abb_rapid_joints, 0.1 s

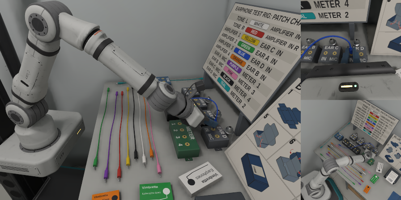R joints 7 29 99 89 22 -106, 769 0 871, 77 28 -57, 36 -93 1, 10. Torso joints 293. Camera 640 -533 1281, -14 84 -53, 99 15 -1
MoveAbsJ [6.7,28.8,98.9,89.1,21.8,-106.3], vmax, fine, tool0;
g_MoveTo 10.0;
Set_torso [292.9];

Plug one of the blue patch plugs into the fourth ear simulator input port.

MoveAbsJ [6.7,29.2,98.9,89.1,21.7,-106.4], vmax, fine, tool0;
g_MoveTo 0.4;
